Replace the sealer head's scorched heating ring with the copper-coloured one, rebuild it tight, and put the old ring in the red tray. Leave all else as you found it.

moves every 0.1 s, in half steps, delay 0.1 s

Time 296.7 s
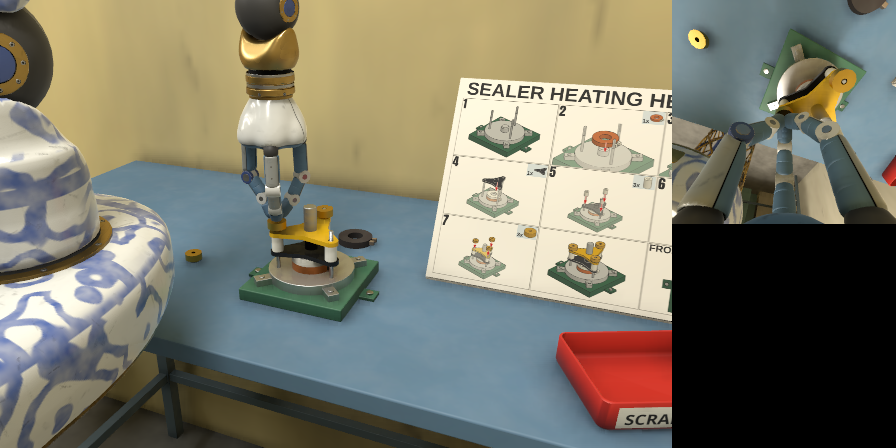C523 R479568430500600500596500472000t500494647i507504646m495504647e454436396

R502500501500378500500
R500500500500378500500e525504479
R500500500502378501500
R500500500502380501500t500505498i496498498m505496497
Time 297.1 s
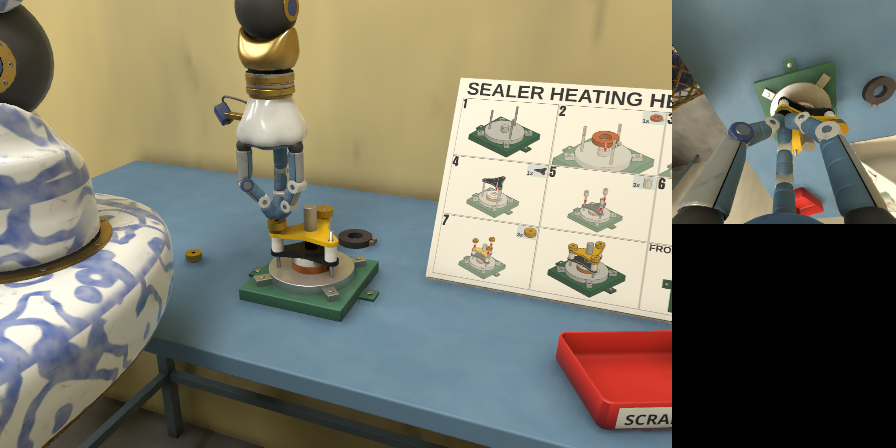C523 R480568430500600500581500558000t500494647i507504646m495504647e458436391

R500500500500380500500t500504498
R500500500500380500500m505497497
R500500500500380500500
R500500500500378500500
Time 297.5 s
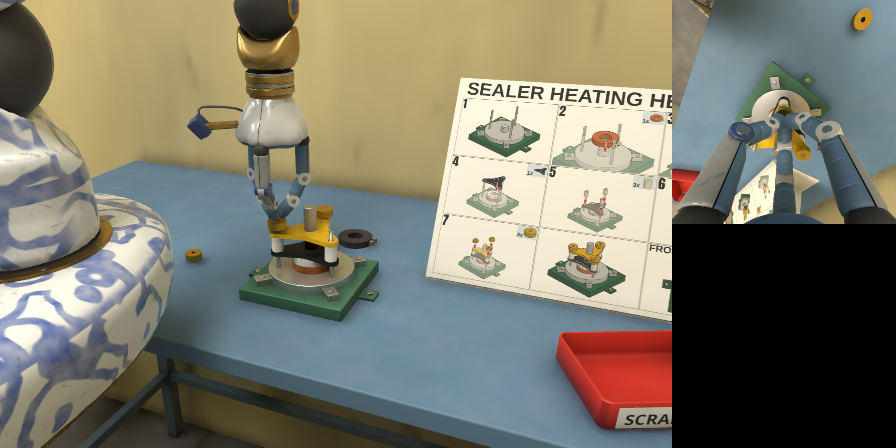C523 R480567430500600500506500600000t500494647i507504647m494505648e463437387

R500500500500378500500e532512473
R500500500500380500500
R502500501500378500500
R500500500500380500500
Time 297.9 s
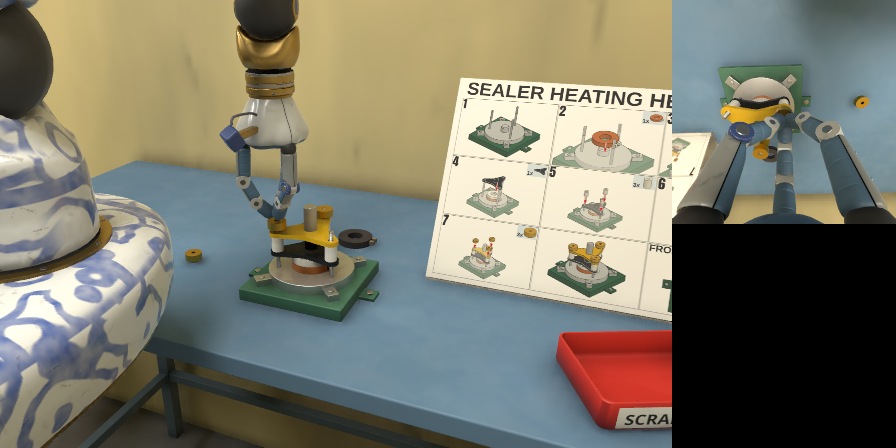C523 R480567430500600500425500567000t500494647i507504647m494505648e469440382

R500500500500378500500t500504498
R500500500500380500500m505497497
R500500500500378500500e540528465
R500502500500386500500
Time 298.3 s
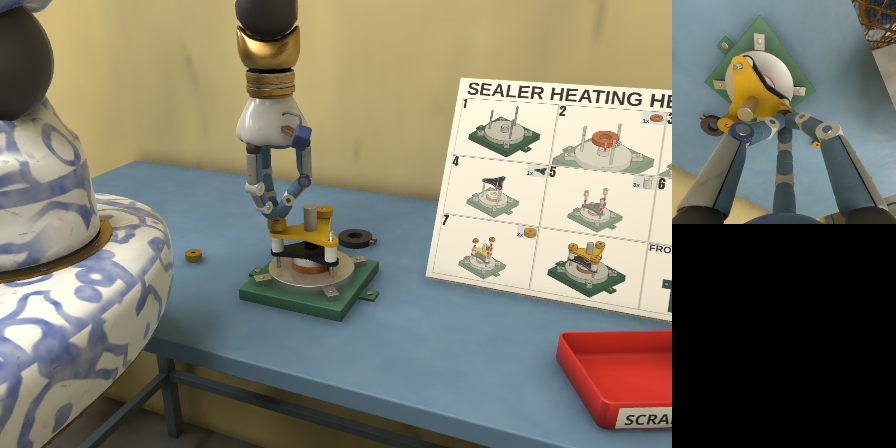C523 R480567430500600500402500483000t500494647i507504647m494505648e477444375

R500510500500430500500
R500516500500484500500
R500512500500546500500
R498510499500596500500t500506496i492495495m508495495
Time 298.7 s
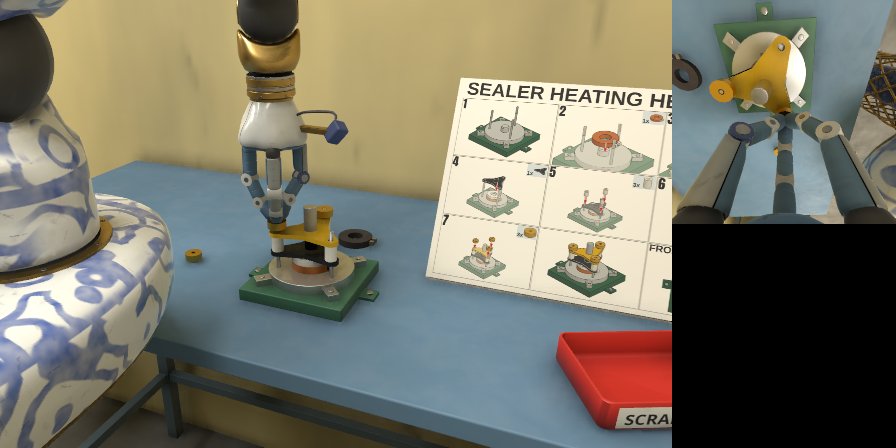C523 R480569430500600500414500448000t500494647i508504647m495505647e479446375

R498510499500620500500t500510495i488493493m512492493
R498510499499624502500
R501510498499626502500
R499510497499626502500e476488533
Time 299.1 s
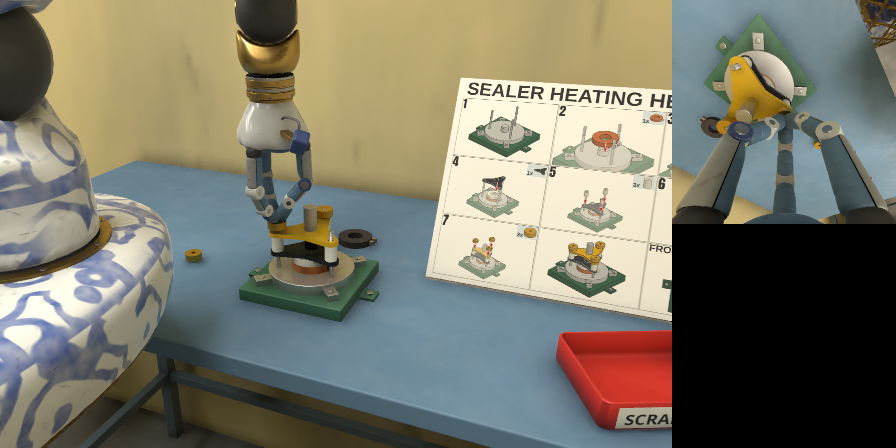C523 R480569430500600501404500529000t500494646i507504646m495505646e471441381

R498510499498624499500m511491493e477490531
R498510499497626501500t500510495
R498510499499626502500t500511495m512491493
R498510499500624500500
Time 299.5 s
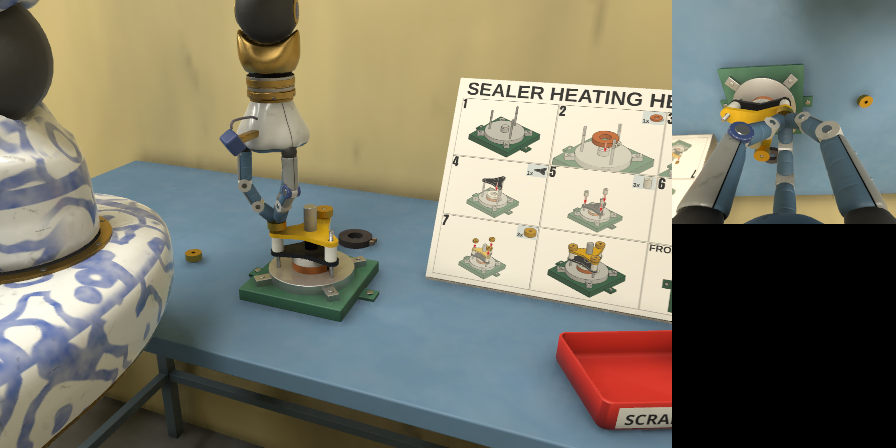C523 R480569430500600500463500593000t500494647i507504646m495505646e465439387

R498510499500626500500
R497510501500626500500
R497510501500624500500
R499510502500624500500
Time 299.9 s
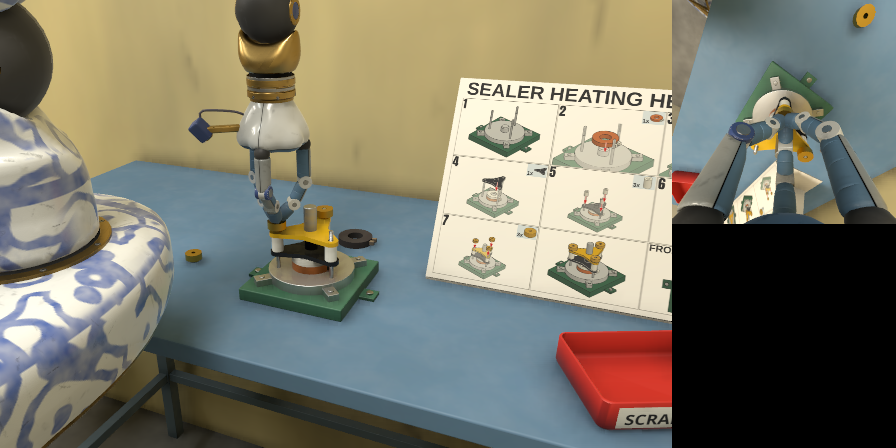C523 R480569430501600500550500587000t500495647i507504647m495505647e459437392

R499510502500626500500
R499510502500626500500
R501510503500626500500e490502522
R501512503501624498500e490502522
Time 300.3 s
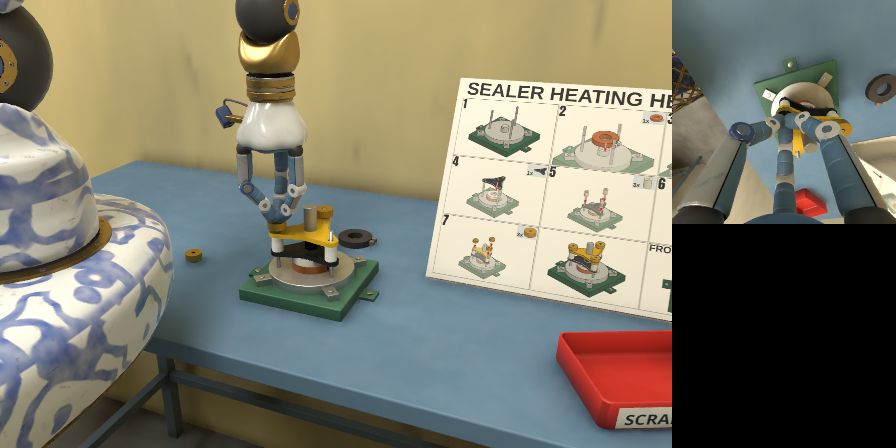C523 R479569430500600499599500515000t500495647i507504647m495505647e455436396

R501512503501624498500
R501512503501616498500
R502510501500574500500
R504510502500532500500
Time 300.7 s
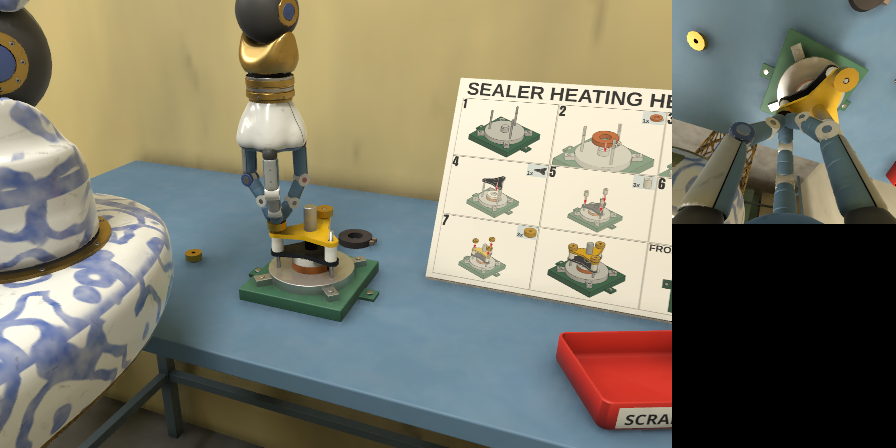C523 R479569430500600500578500437000t500495647i507504647m496505647e452436399

hold
hold
R502502501
R502496501501494498500
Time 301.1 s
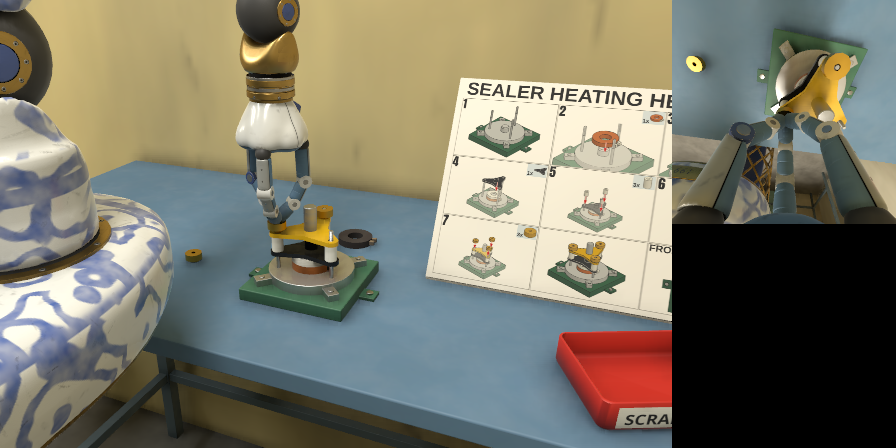C523 R479569430499600500574500433000t500495647i507504647m495505647e451436399

R502494501501452498500
R502496501500406500500
R502498501500384500500i488493493
R500500500502380501500
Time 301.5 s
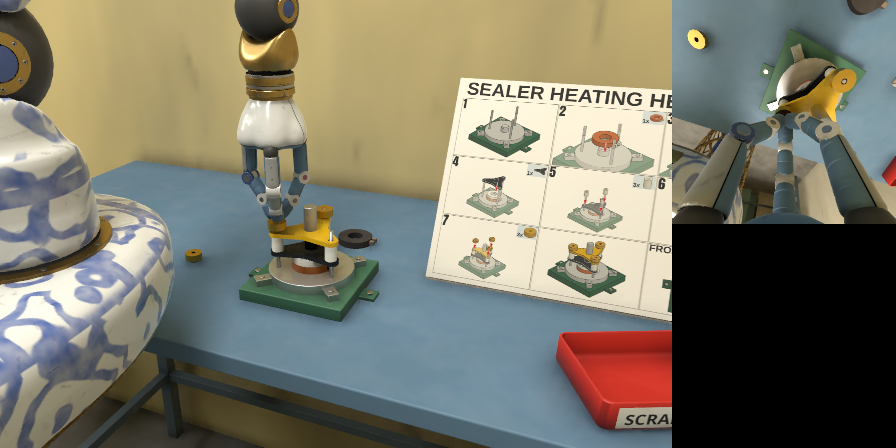C523 R480568430500600500596500473000t500495647i507504647m495505647e453436397

R500500500502380501500
R500500500500378500500
R502500501500378500500e525504479
R500500500500378500500t500505498i495497498m505495497
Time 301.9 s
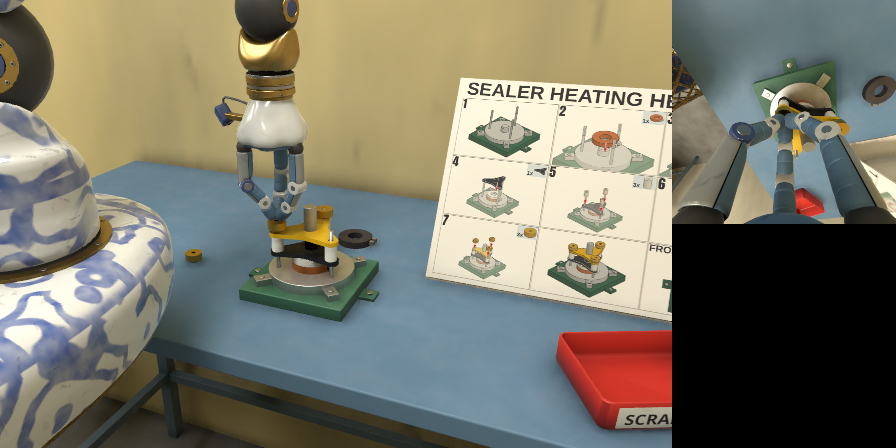C523 R480568430501600500581500558000t500495647i507504647m495505647e457436393

R500500500500380500500t500504498i495498498
R500500500499380502500i495498497
R500500500499378502500m505496496
R500500500500378500500
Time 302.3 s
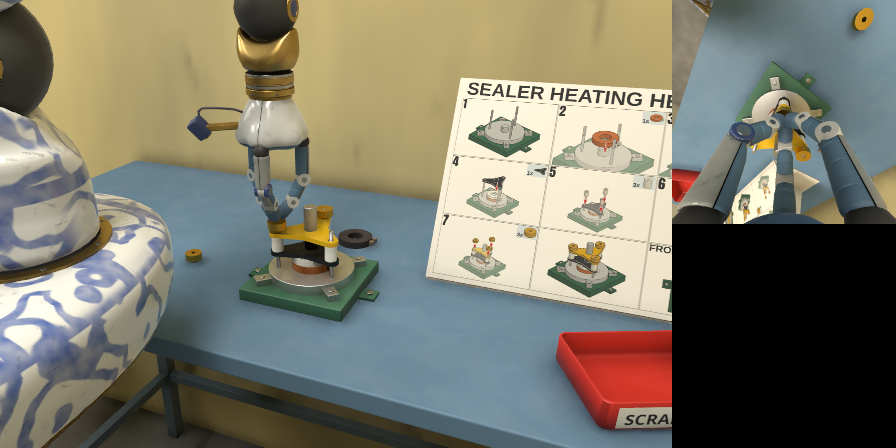C523 R480568430500600500506500600000t500494648i508504647m495505648e462437388

R500500500502378501500e530510472
R500500500502380501500t500504497m505496497
R500500500500380500500
R499500502500378500500
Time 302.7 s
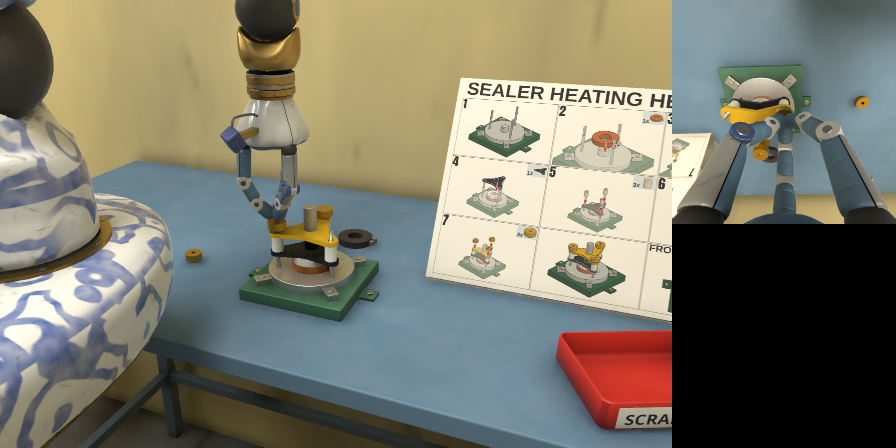C523 R480568430500600500425500566000t500494647i507504647m494505647e468439383

R500500500500380500500
R501500498500380500500e537520466
R500500500500380500500
R502502501500386500500
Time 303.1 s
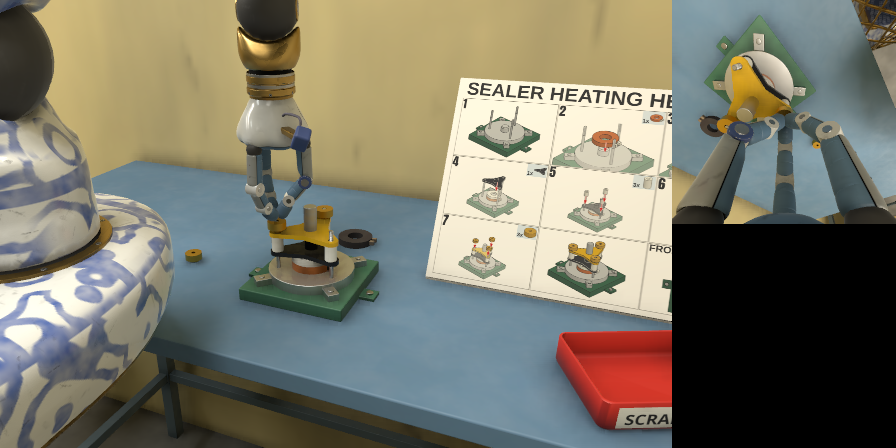C523 R480568430500600500401500483000t500494647i507504647m494505647e476444377

R500508500502428501500
R498514499502482501500
R498512499500546500500t500504498
R500510500498596499500t500506498i493497497m506496497
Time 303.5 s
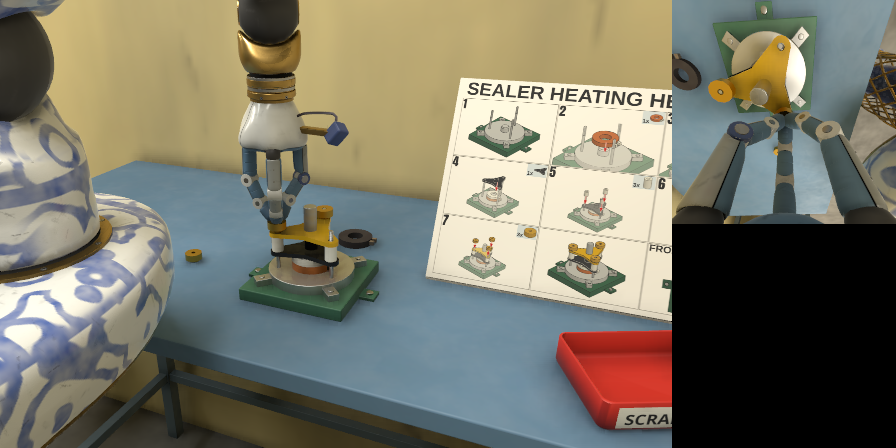C523 R480569430500600501415500448000t500494647i508504646m495505647e478445376

R500510500498620499500t500509496i489495494m510493494
R500510500500626500500t500510495i488494493m512492493
R499510497499626502500t500510495
R498510499499624502500e478492529
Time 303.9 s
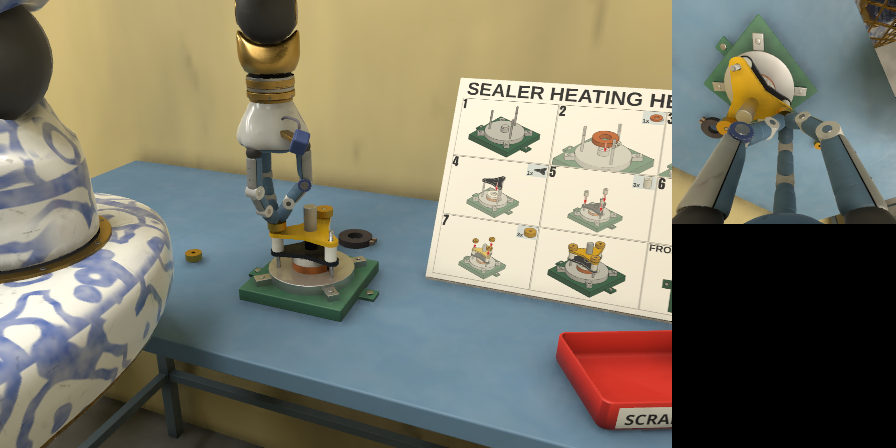C523 R480569430501600501405500530000t500494646i507504646m496505646e470441383

R498510499499624502500t500511495i488493493m512491493e480494530
R498510499500626500500e479494532
R498510499500626500500
R498510499499626502500
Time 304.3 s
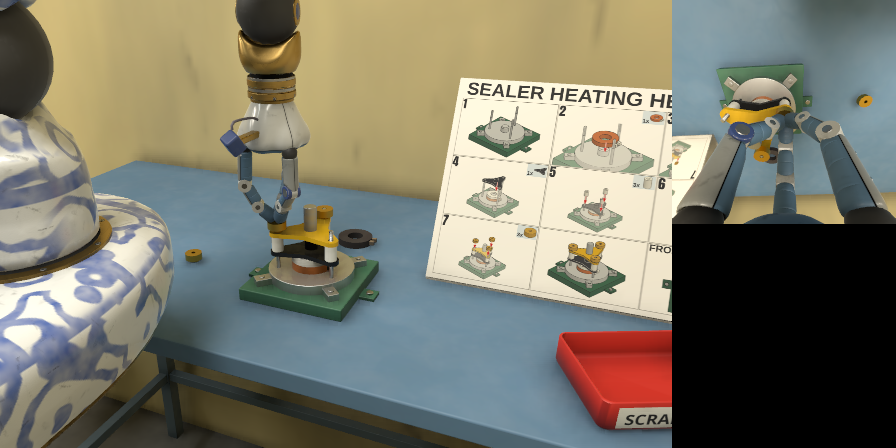C523 R480569430501600501463500593000t500495647i507504646m496505647e464438388

R497510501499626502500
R497512501499624502500
R497512501500626500500
R497512501500624500500
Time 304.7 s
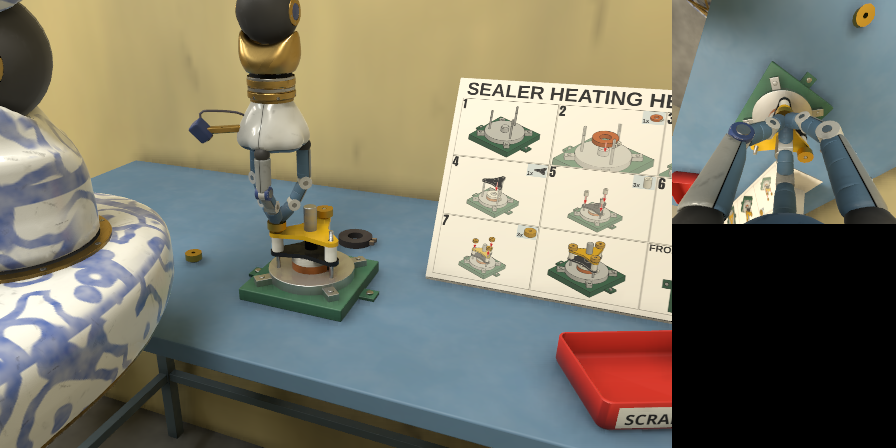C523 R480569430500600500550500587000t500495647i507504646m496505647e459437393

R499512502500626500500
R499512502500626500500
R499512502500626500500
R501512503500624500500e490504522
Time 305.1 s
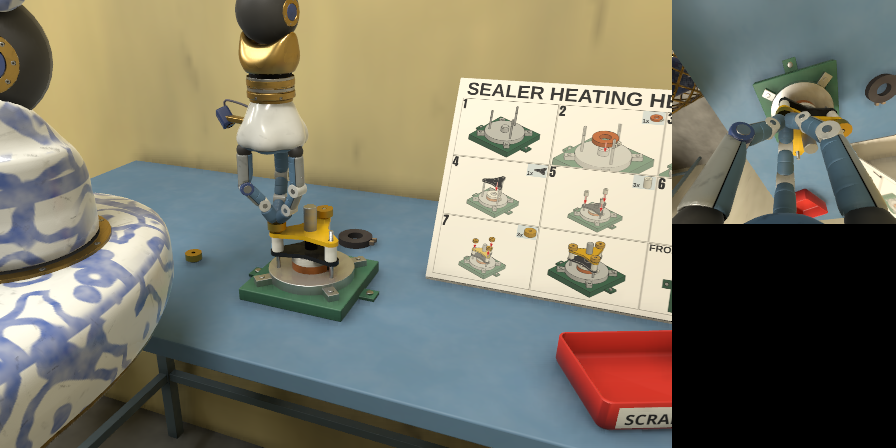C523 R480569430500600500599500515000t500495647i507504646m496505647e454436397

R501512503500624500500e490506522
R501512503501616498500e487504523
R501512503501576498500
hold
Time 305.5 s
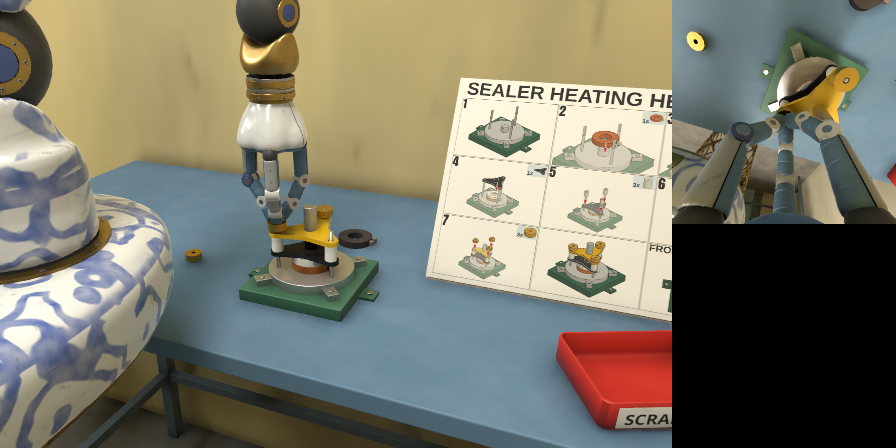C523 R479569430500600500578500437000t500495647i507504646m496505647e451436400

R504512502500508500500
hold
hold
R504502502
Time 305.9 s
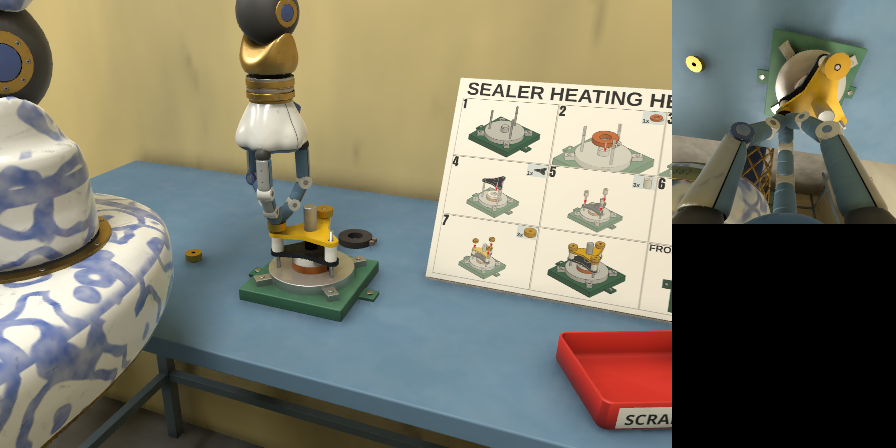C523 R479569430500600500574500433000t500495647i507504646m496505647e451436400

R502496501501494498500
R502494501501452498500
R500496500500406500500
R502498501500384500500
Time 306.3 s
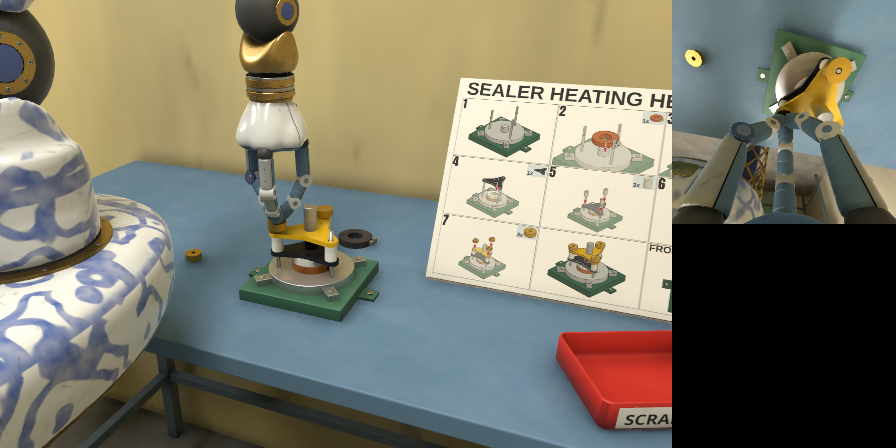C523 R479568430500600500583500444000t500495647i507504647m496505647e451436399

R502500501500380500500
R500500500500378500500
R500500500500380500500
R500500500499380502500
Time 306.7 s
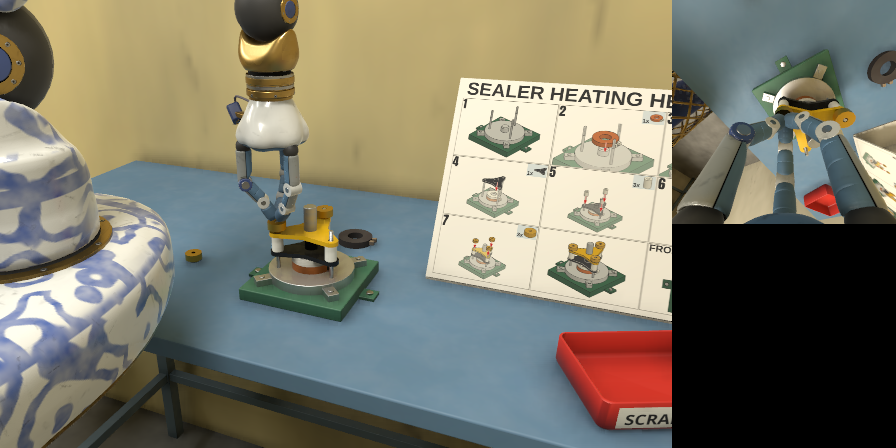C523 R480568430501600500592499539000t500495647i507504647m496505647e455436395

R500500500499378502500t500508496i491495495m509493494
R500500500502378501500t500504498i495498498m505495497e527504475
R500500500502380501500
R500500500500380500500m504496497
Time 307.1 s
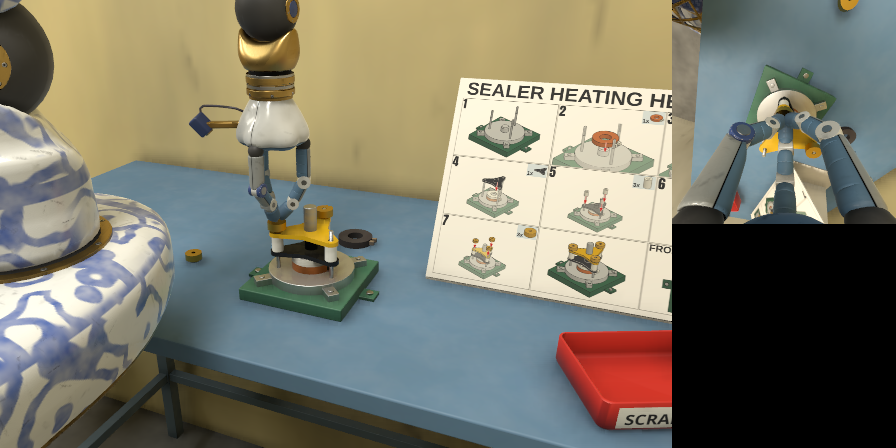C523 R480568430500600500527500596000t500494647i508504647m495505647e460437390

R501500503500380500500
R499500502500378500500
R500500500500378500500t500504497
R500500500500380500500e533514471
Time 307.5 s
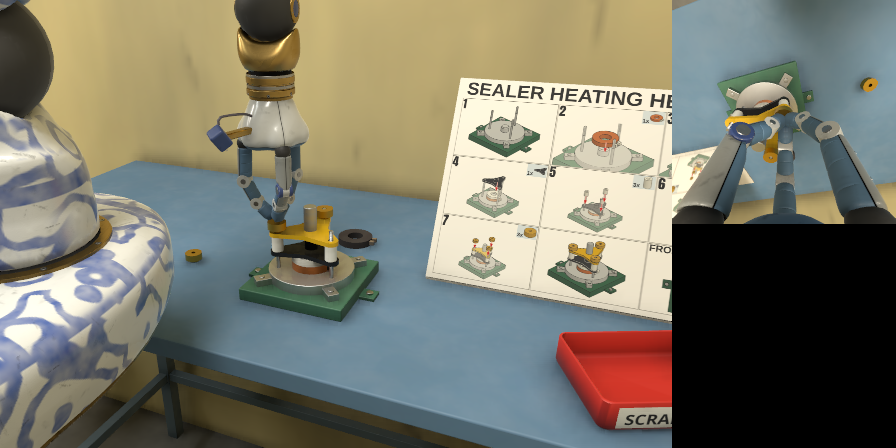C523 R480568430500600500442500581000t500494647i508504647m495505647e465438386

R500500500500380500500
R501500498500380500500
R500500500500380500500
R500500500500378500500
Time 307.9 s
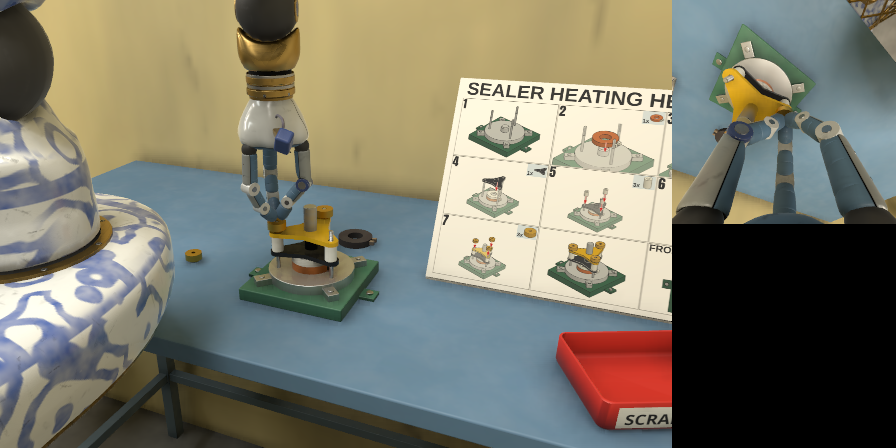C523 R480568430500600500400500506000t500493647i508504647m495505647e472442380

R500502500500386500500
R500508500500428500500
R500514500500482500500t500504498m505497497
R500512500500546500500
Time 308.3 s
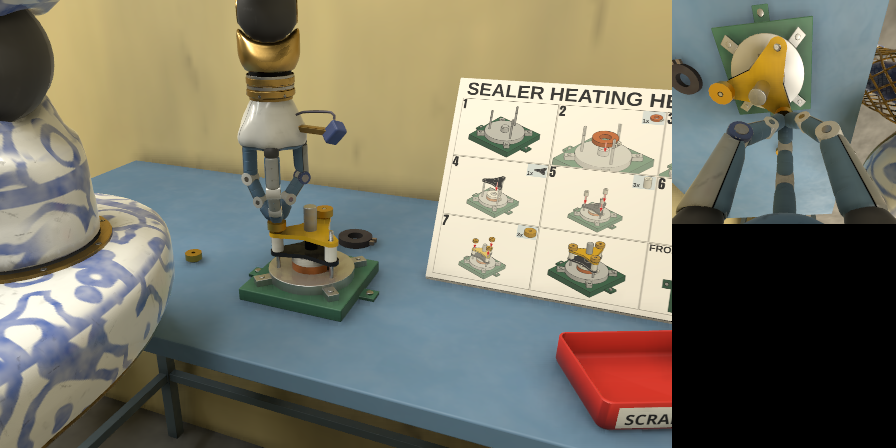C523 R480569430500600500417500444000t500493647i508504647m495505647e477445377

R500512500500596500500t500506497i493497496m506496496
R500510500500620500500t500509496i489495494m510493494
R500510500500624500500t500511495i487494493m512492493
R500510500500626500500
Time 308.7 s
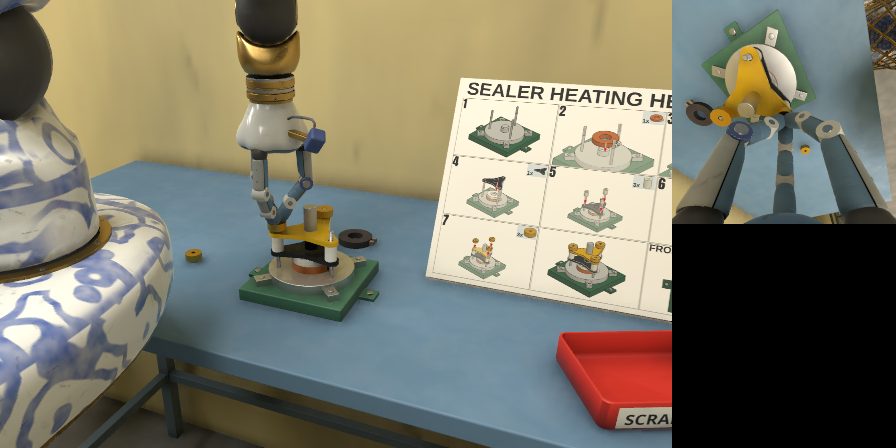C523 R480569430501600500400501507000t500494646i508504646m495505646e471441382

R498510499499626502500m511491493e480494528
R498510499499626502500e483496527
R498510499500626500500t500511495m511491493
R497512501500624500500
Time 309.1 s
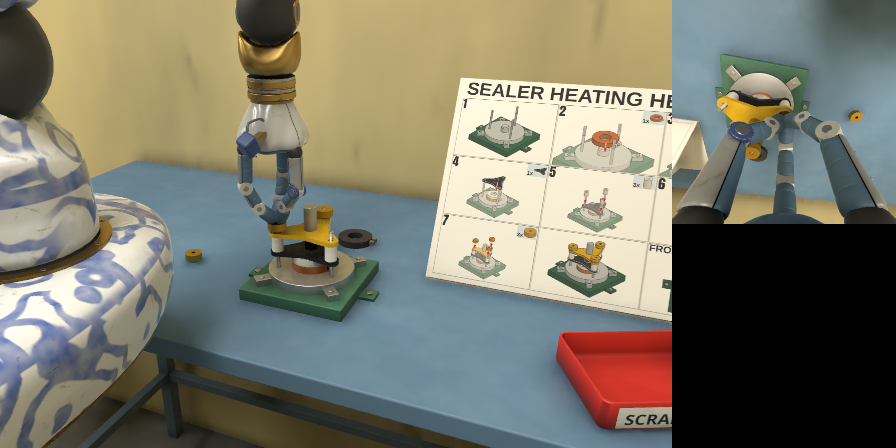C523 R480569430500600500435500576000t500494646i507503646m496505646e466439386

R497512501500624500500
R499512502499624502500t500509496i490495495m509492494
R499512502500624500500i491495495m508492495
R499512502500626500500i490495494m510491494
